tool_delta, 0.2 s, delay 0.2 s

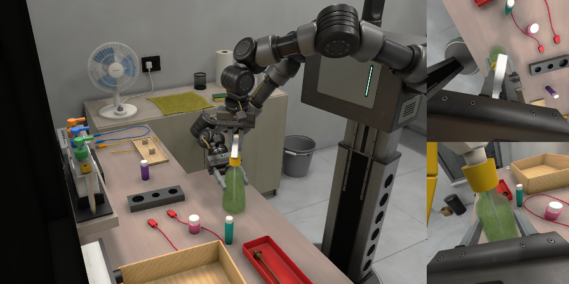R 67 656 992, 36 31 -88, -93 0 -38, 67. L 66 522 996, 0 100 0, -99 0 14, 17. Base. Camera 752, 0 45 89, 100 0 0

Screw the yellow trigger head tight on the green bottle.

R500500499504500499498 L500500500500500552495 B500500500
